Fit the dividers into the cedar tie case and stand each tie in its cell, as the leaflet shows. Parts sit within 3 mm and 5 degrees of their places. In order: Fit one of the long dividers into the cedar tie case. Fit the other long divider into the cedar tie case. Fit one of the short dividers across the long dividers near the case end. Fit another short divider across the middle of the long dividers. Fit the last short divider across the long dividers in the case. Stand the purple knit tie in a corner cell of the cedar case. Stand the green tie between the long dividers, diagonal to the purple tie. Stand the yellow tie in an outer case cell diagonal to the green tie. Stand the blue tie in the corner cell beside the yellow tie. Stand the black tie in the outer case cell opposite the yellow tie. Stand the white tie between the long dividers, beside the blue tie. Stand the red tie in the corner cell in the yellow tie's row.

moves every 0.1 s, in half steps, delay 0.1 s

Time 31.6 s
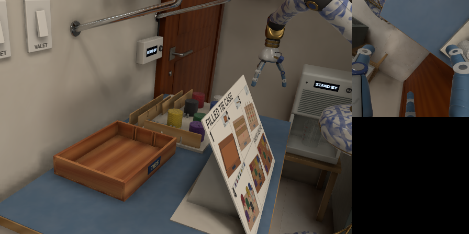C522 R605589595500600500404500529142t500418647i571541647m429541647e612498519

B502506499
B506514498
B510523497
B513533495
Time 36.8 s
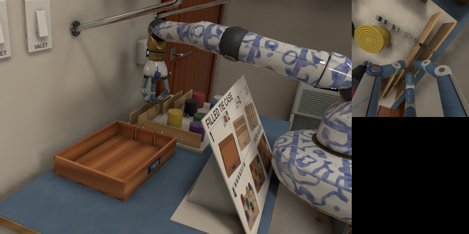C522 R489603540501600501408500538021t500481646i516509646m485509647e546536482

R500530500
R500526500
R500518500
R500508500
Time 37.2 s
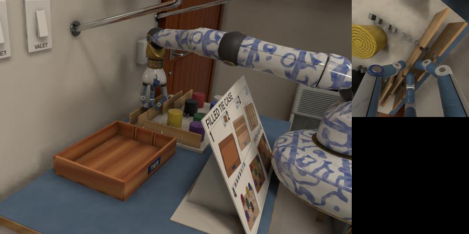C522 R489610540501600501408501538021t500482646i516509647m484509647e545539482

hold
Rt500501500i499499500m501499500
Rt500505500i496497500m504498500
hold
Rt500505500i496497500m504498500
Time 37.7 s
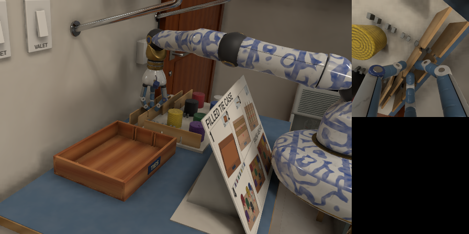C522 R489610540501600501408500538015t500485646i514508647m487508647e545540482

Rt500505500i495498500m504497500
Rt500505500i495498500m504497500
Rt500499500i499500500m505497500
Rm505497499
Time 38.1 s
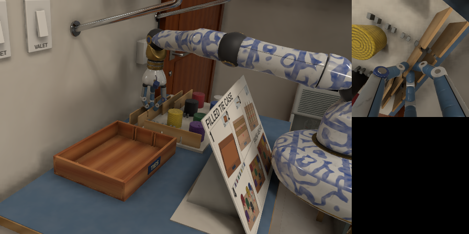C522 R489610540501600501408500538008t500488647i510507647m489507647e545540482

Rt500499499m506496499
Rt500504499i497497499m503497498
Rt500517492i481488488m518489487
Rt500528483i468481473m529482472
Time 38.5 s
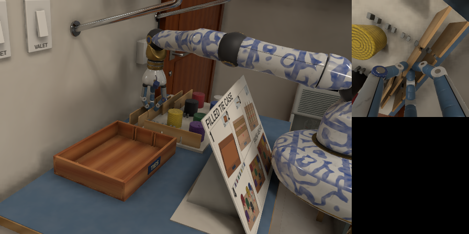C522 R489610540501600501408500538005t500487647i509506647m494505647e545540482

Rt500532476i465479464m534479463
Rt500531477i467480465m533479464
Ri467480466m533479465
hold
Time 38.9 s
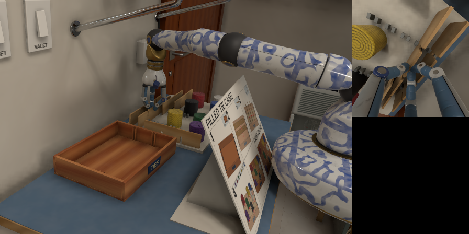C522 R489610540501600501408500538000t500490646i505504645m496504645e545540482

hold
R500476502
R500454502
R500446500
R499446496
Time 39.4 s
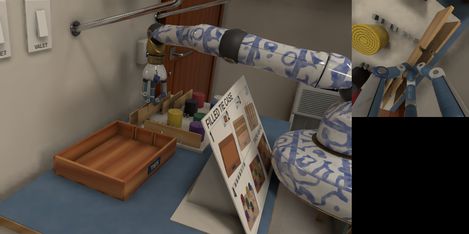C522 R489602540501600501408500538000t500490646i505504645m496504645e546536482

R496456486502502502500
R490468471505504505500
R482486446508506513500e472452395
R474498423511508521500e472448365
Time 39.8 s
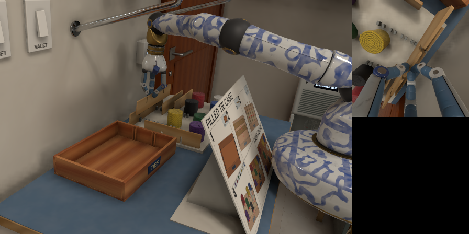C522 R487596536497600503408496540000t500490646i505504645m496504645e544530477

R472502405516508526500e482444355
R471504401516504526500e498452365
R471502397512498525500e511458381
R471496397509492523500e519460398
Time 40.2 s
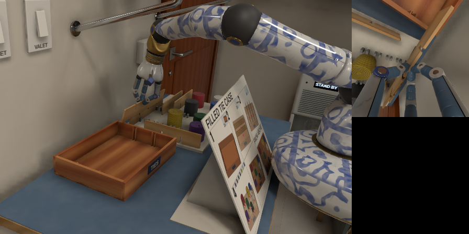C522 R479596516477596514413474542000t500490646i505504645m496504645e541518447

R470494395507488521500e524462414
R470496395505486518500e526470427
R470502395502486514500t500526481e523482436
R471506397501488508500e519494440
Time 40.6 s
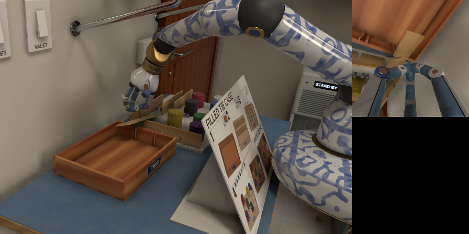C522 R472595493462591515415459532000t500494644i505502644m496502645e545510428

R469506398500494500500t500499503i499500502m501500502e514508443
R465504398499500492500e508524444
R462496407499504482500t500501502e496540460
R463490425498508476500t500504500i497499499m503498499e485548484
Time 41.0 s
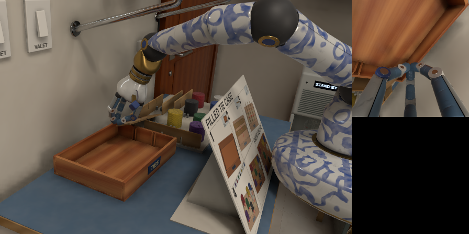C522 R465596471463592514413460530000t500491647i507504647m494504648e548512415

R472490450496510476500t500505498i494497497m506496497e479544507
R487494478496506484500i493496496m507496496
Rt500505497
Ri493496497
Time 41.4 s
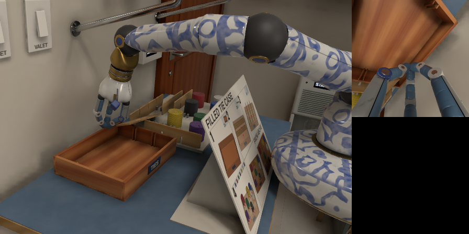C522 R461595462477596514410474535000t500492647i507504647m494504648e545520414

R502498502500500502500t500504498i494497497
R516500514499500508500t500499499i498500498m501499498
R533500530498502516500t500491499i507505499m492504499
R544500540499502522500t500485499i513508499m486508499
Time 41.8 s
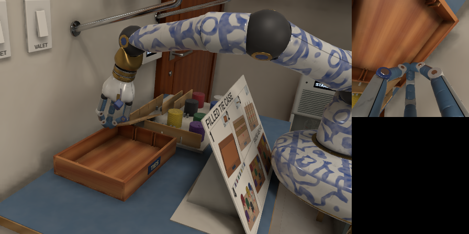C522 R463595464473595513411470535000t500491647i507504647m494504647e546519414

R549502545498502525500t500486500i513508500m486508500e528444496
R549502547498502525500
R548504551500504524500
R549506559500504524500e516452540
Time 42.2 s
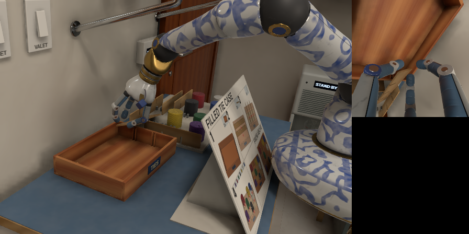C522 R472595474456589513419454537030t500476647i519511646m480511647e552507413

R551508569498502525500e507466547
R549510574498502525500e495486545
R545510574498502525500e482504541
R539512571498502525500
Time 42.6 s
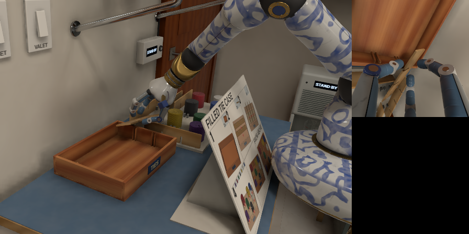C522 R484597491438578512432439540032t500476647i521512647m479512647e552500425

R530518564499502522500
R515526544500502514500
R499532520
R495522507
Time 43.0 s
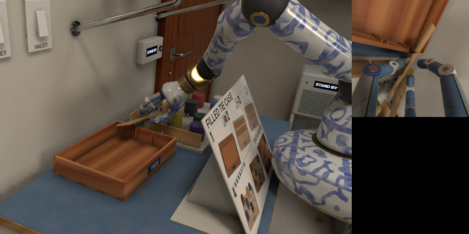C522 R488601501431571513439433541032t500476647i521512647m479512647e548505431

hold
hold
hold
R490506503502502502500
R483514507
